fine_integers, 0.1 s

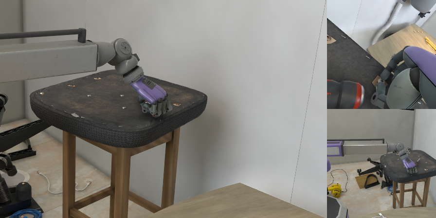R 553 729 198, 2 17 -99, 100 -8 0, 0, tips 18 37 103, 20 58 103, 7 34 80, -8 30 73, -18 31 65. Camera 964 -712 783, -24 90 -35, 96 28 7
55339,72913,19810,-22201,-20469,-1951,0,1840,3688,10301,1951,5807,10274,677,3359,7998,-846,3013,7292,-1841,3095,6458

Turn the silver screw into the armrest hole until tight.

55365,72754,20072,-18749,-24158,-1033,4,1840,3488,10301,1923,5947,10355,673,3355,7984,-847,3103,7240,-1692,3096,6457
